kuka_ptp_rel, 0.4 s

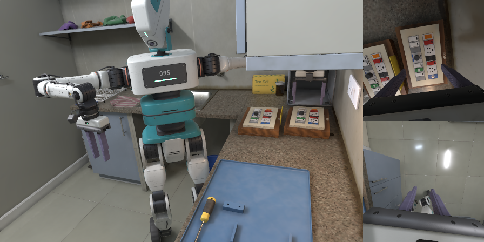R joints 106 63 -100 111 98 -91 -95, 420 -301 174, 0 0 -100, -61 -79 0, 46. L joints 106 120 -91 79 80 -100 -76, 125 734 145, 1 1 -100, 56 83 1, 120. Torso joints 383. Base. Camera 1340 -58 666, -92 8 -39, 14 98 -11

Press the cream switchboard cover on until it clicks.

R: PTP_REL {A1 -0.23, A2 0.01, A3 -0.14, A4 0.09, A5 -0.23, A6 0.29, A7 0.06}
L: PTP_REL {A1 -5.33, A2 -0.75, A3 1.04, A4 18.72, A5 6.41, A6 1.23, A7 20.08}
SET_torso({t1 2.4})
